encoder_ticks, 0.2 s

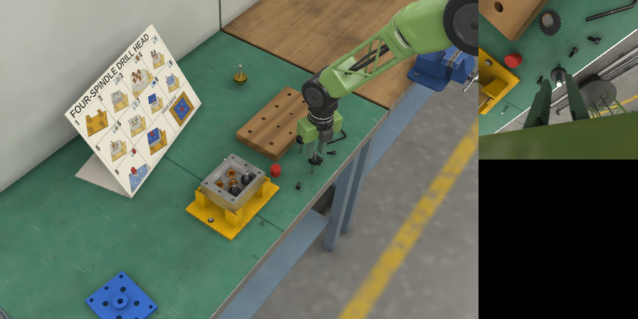R joints 13 34 112 0 34 22, 765 -156 82, 0 0 -100, -56 -83 0, 26. Torso joints 572. Base. Camera 445 811 1202, 33 -57 -75, -86 -50 0
2190,2435,3319,2051,2439,2294,26,572,0,0,2048

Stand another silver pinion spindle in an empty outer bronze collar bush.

2191,2442,3322,2051,2428,2294,26,572,0,0,2048
